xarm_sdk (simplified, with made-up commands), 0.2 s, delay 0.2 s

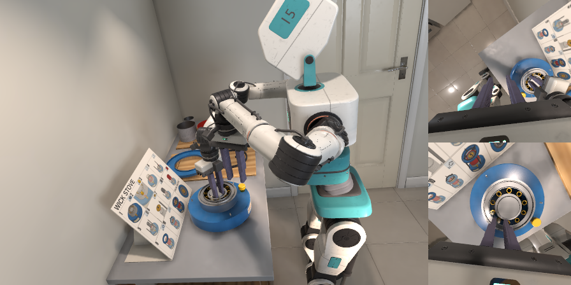R 443 128 134, 0 0 -100, -66 -75 0, 20. L 330 270 307, -1 -1 -100, 92 -38 0, 37. Base. Camera 182 1012 829, 23 -86 -45, -97 -17 -18
right.set_servo_cartesian([443.2, 127.6, 134.1, 180.0, 0.0, -41.0])
right.set_gripper_position(134)
left.set_servo_cartesian([330.2, 270.4, 306.8, -179.8, 0.5, 67.5])
left.set_gripper_position(244)
base.move(0.0, 0.0, 0.0)

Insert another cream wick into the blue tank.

right.set_servo_cartesian([439.2, 32.0, 158.1, 180.2, -0.2, -45.5])
left.set_servo_cartesian([330.4, 270.2, 307.1, -179.8, 0.4, 67.5])
